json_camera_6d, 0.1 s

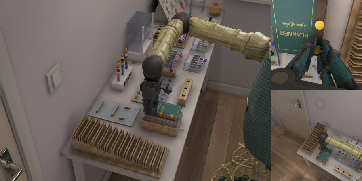R 65 82 1428, -2 77 63, -51 54 -67, 13. Base. Camera 1091, 1 -77 -64
{"arm": {"position": [0.065, 0.082, 1.428], "rotation": [0.860, 0.333, -0.386, -0.509, 0.539, -0.671], "gripper": 0.013}, "base": [0.000, 0.000, 0.000]}

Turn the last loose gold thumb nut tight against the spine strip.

{"arm": {"position": [0.065, 0.083, 1.429], "rotation": [0.550, 0.531, -0.645, -0.835, 0.342, -0.431], "gripper": 0.000}, "base": [0.000, 0.000, 0.000]}
